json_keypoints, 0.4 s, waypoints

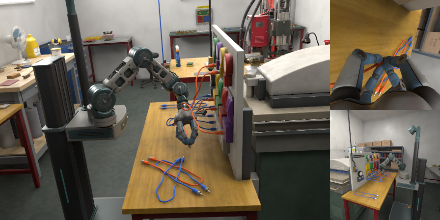R 514 -201 874, 10 -69 -71, -64 -59 49, 6, tips 0 -21 154, 11 0 158, 0 4 157, -16 0 153. Base. Camera 522 -1462 1522, -8 93 -36, 100 6 -7
{"arm": {"points": [501.8, -117.7, 959.1, 521.8, -193.4, 867.2, 505.3, -208.8, 880.0], "thumb": [0.0, -21.0, 153.8], "index": [11.0, 0.0, 158.2], "middle": [0.0, 4.0, 156.7], "ring": [-16.4, 0.0, 153.2]}, "base": [0.0, 0.0, 0.000]}

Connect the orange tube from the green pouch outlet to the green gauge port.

{"arm": {"points": [463.2, -96.7, 1062.0, 493.9, -161.4, 965.2, 483.8, -176.2, 974.0], "thumb": [0.0, 5.0, 136.8], "index": [-35.9, 0.0, 113.3], "middle": [0.0, -40.2, 113.2], "ring": [17.8, -2.0, 126.2]}}
